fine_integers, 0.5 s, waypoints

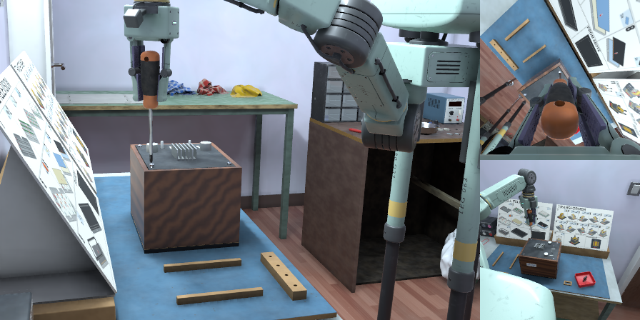R 755 76 311, 0 0 -100, 85 -52 0, 29. Base. Camera 868 1120 441, -25 -94 -24, -97 25 4
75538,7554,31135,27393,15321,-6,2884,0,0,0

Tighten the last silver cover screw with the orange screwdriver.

75504,7563,30573,25500,18325,4,0,-7,14,-1
